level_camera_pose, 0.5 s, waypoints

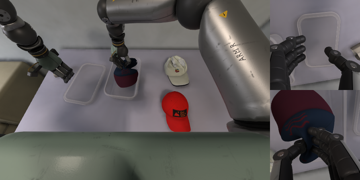R -80 471 451, 1 100 0, -96 1 29, 0, tips 0 -18 143, 23 -6 144, 0 -1 146, -23 -6 144. L -378 431 332, -1 100 0, -94 -1 34, 41, tips 0 30 145, 23 -28 147, 0 -28 147, -23 -28 147. Base. Head 0 60. Camera 1414, 0 87 50, 100 0 0
R480618363501600500404501529000t500500500i500500500m500500500r500500500 L405608333499600500406499534041t500500500i500500500m500500500r500500500 B500500500 E500500

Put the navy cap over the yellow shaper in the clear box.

R480636362501600500404501529000t500509497i500498499m500493497r500498498 L405608333499600500406499534040t500500501i500501500m500501500r500501500
